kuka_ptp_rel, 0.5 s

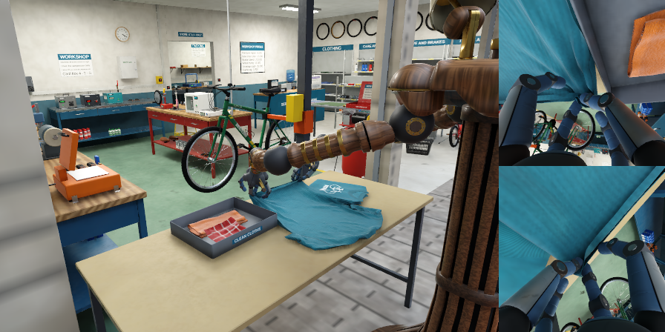R joints 37 65 -86 63 68 -53 26, 939 -242 95, 43 24 -87, 90 -5 43, 0, tips 0 -11 182, 55 0 179, 2 7 183, -55 0 178. L joints 35 71 -95 70 70 -50 -26, 917 159 116, 41 -27 -87, -33 85 -42, 0, tips 0 8 179, 55 0 179, 0 -12 179, -54 0 179. Torso joints 423. Base. Camera -354 1295 789, 72 -63 -29, -66 -75 -3

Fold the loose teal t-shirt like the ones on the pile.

R: PTP_REL {A1 -10.06, A2 -0.70, A3 2.67, A4 -17.02, A5 1.39, A6 4.96, A7 -6.84}
L: PTP_REL {A1 -2.56, A2 -0.66, A3 0.62, A4 -4.65, A5 0.42, A6 0.84, A7 -2.13}
L: GRIP(0.5)
